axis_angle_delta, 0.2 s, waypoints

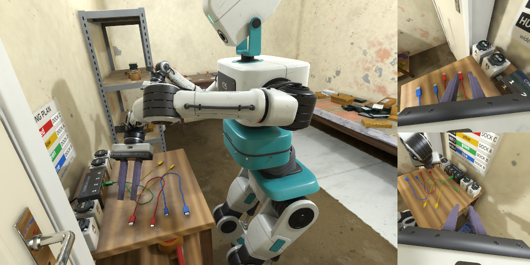R 466 -300 191, 49 52 -70, 73 -69 0, 29. L 508 131 70, 18 68 -71, 97 -25 1, 30. Base. Camera 347 692 511, -13 -90 -41, -98 17 -7

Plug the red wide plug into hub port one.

right position: 0.0 0.0 0.0; rotation: 0.65 -0.26 0.72 0.2
left position: -0.6 1.3 -0.8; rotation: 0.00 0.00 1.00 6.5
base: 0.0 0.0 0.0
